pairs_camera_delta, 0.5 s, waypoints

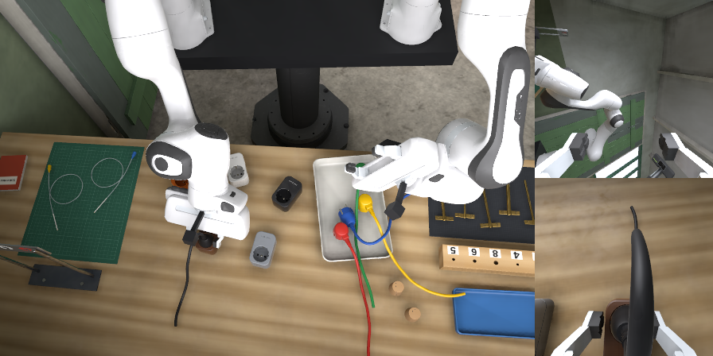R -147 147 1072, -10 88 47, -96 -21 19, 43. L 191 -35 881, -90 -20 -38, 42 -34 -84, 76. Camera 1083, -9 -39 -92

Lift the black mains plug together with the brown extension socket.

R: position x=+1 y=+1 z=+1 rotation rx=-0.1 ry=+0.0 rz=+0.0 grip=-40 | L: position x=+0 y=+0 z=+0 rotation rx=+0.0 ry=+0.1 rz=+0.0
